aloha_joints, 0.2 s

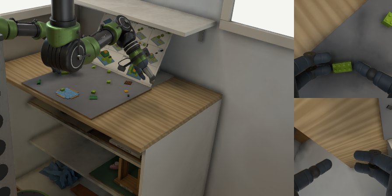R joints -15 -8 102 -48 -99 -45, 472 -248 140, 45 -21 -87, 42 91 0, 35, tips 0 -27 129, 12 26 130, -12 26 130. L joints 1 -10 87 21 -43 116, 461 235 13, 15 27 -95, 70 -70 -9, 37, tips 0 27 129, 12 -27 130, -12 -27 130. Torso joints 741. Base. Camera -642 -1063 779, 71 53 -46, 62 -78 8
[0.010, -0.170, 1.510, 0.371, -0.754, 2.029, 0.29, 0.000, 0.027, 0.129, 0.012, -0.027, 0.130, -0.012, -0.027, 0.130, -0.253, -0.137, 1.783, -0.842, -1.734, -0.793, 0.28, 0.000, -0.027, 0.129, 0.012, 0.026, 0.130, -0.012, 0.026, 0.130, 0.741, 0.000, 0.000, 0.000]

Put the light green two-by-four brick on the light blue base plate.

[0.009, -0.168, 1.503, 0.366, -0.754, 2.031, 0.24, 0.000, 0.023, 0.130, 0.012, -0.023, 0.130, -0.012, -0.023, 0.130, -0.253, -0.137, 1.783, -0.842, -1.734, -0.793, 0.28, 0.000, -0.027, 0.129, 0.012, 0.026, 0.130, -0.012, 0.026, 0.131, 0.741, 0.000, 0.000, 0.000]
